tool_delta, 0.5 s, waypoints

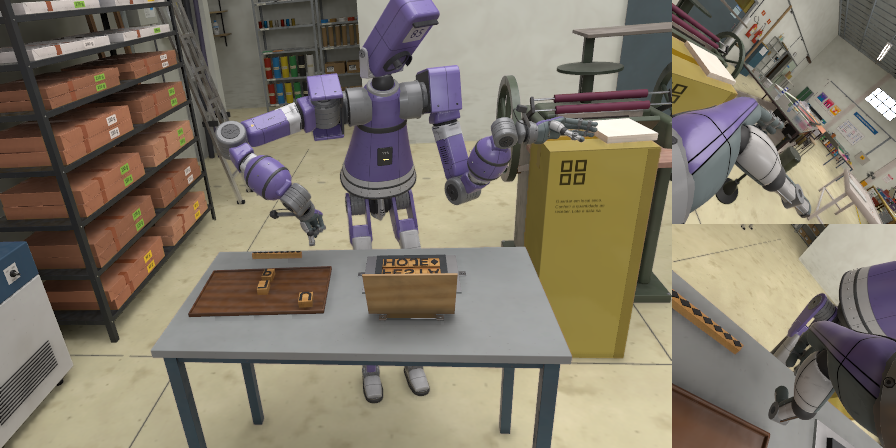R -132 742 1494, 18 98 -3, 13 0 99, 18, tips 17 24 106, 17 70 107, 6 44 74, -10 40 66. L 667 433 1424, 77 14 -62, -63 6 -77, 96, tips 15 12 123, 21 -106 124, 4 -106 125, -13 -107 122. Base. Camera 820, -4 42 91, 100 9 0

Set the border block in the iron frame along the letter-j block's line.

R607528500500514499498t500500499i500496499m500500500r500500499 L500500500 B500500500
